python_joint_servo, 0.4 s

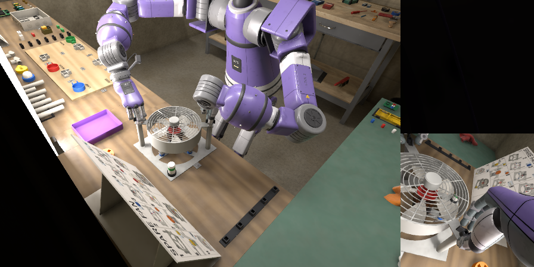R joints 113 38 -102 92 112 -46 -35, 513 -46 144, 0 1 -100, 21 98 1, 20, tips 15 28 125, 23 63 126, 6 63 125, -10 40 66. L joints 72 46 -50 115 107 -101 -74, 332 132 145, 0 -1 -100, 75 66 0, 22, tips 15 -29 124, 23 -65 125, 6 -66 125, -10 -41 66. Torso joints 471. Base. Camera 841 566 727, -52 -49 -70, -72 70 4
right.servo_j([1.977, 0.662, -1.789, 1.600, 1.961, -0.805, -0.608])
right.gripper.move(0.020)
right.move_thumb(0.015, 0.028, 0.125)
right.move_index(0.023, 0.063, 0.126)
right.move_middle(0.006, 0.063, 0.125)
right.move_ring(-0.010, 0.040, 0.066)
left.servo_j([1.250, 0.808, -0.865, 2.002, 1.867, -1.756, -1.285])
left.gripper.move(0.022)
left.move_thumb(0.015, -0.029, 0.124)
left.move_index(0.023, -0.065, 0.125)
left.move_middle(0.006, -0.066, 0.125)
left.move_ring(-0.010, -0.041, 0.066)
torso.move(0.471)
base.move(0.000, 0.000, 0.000)

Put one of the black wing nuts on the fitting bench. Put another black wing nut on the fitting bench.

right.gripper.move(0.005)
right.move_thumb(0.015, 0.034, 0.124)
right.move_index(0.023, 0.054, 0.126)
right.move_middle(0.006, 0.054, 0.126)
right.move_ring(-0.011, 0.040, 0.066)
left.gripper.move(0.009)
left.move_thumb(0.015, -0.035, 0.124)
left.move_index(0.024, -0.057, 0.126)
left.move_middle(0.006, -0.059, 0.125)
